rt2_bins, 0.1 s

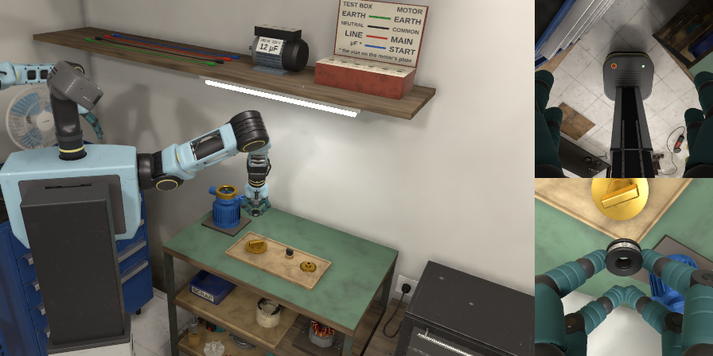R 266 -554 174, 26 -6 -96, 21 98 -1, 21, tips 18 -18 130, 19 19 130, -19 6 130, -19 -6 130. L 473 42 416, 0 0 -100, 0 -100 0, 112, tips 19 66 131, 19 -66 131, -19 -66 131, -19 66 131. Base. Camera -1115 -223 1038, 86 -23 -46, -24 -97 4

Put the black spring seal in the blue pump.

0 148 135 131 128 128 128 241 128 128 128 128 128 128 128 128 128 128 128 128 128 128 128 128 128 128 0 128 128 128 128 128 128 128 128 128 128 128 128 128 128 128
